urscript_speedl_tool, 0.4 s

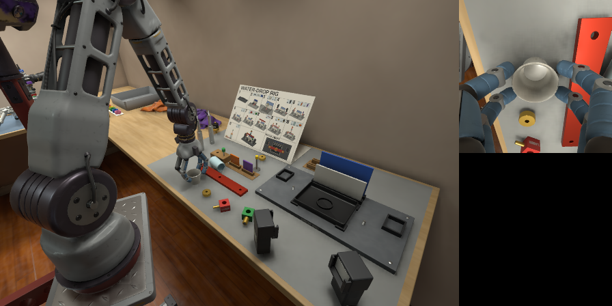R -172 487 669, 0 100 0, 72 0 69, 50, tips 18 -32 147, 18 33 147, -18 33 147, -18 -33 147. Base. Camera 1291, -3 52 86, 100 6 0

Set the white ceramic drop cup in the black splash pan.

speedl(in_tool([0.000, 0.000, 0.001, 0.00, 0.00, 0.00]), a=5)
rq_move(206)
set_thumb([0.000, 0.019, -0.007])
set_index([0.000, -0.026, -0.008])
set_middle([0.000, -0.029, -0.008])
set_ring([0.000, 0.026, -0.008])
set_base([0.000, 0.000, 0.000])
